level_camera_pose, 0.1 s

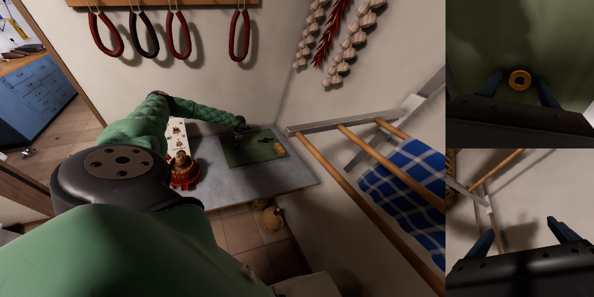R 616 -20 -313, 64 74 18, -1 -23 97, 110. L 107 794 808, 0 100 0, 15 0 -99, 70. Base. Head 46 46. Camera 1618, 0 72 69, 100 0 0
R654495172564574518499477597110 L527699452500600500515500401070 B500500500 E500500

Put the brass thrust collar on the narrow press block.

L527699452500600500515500401030
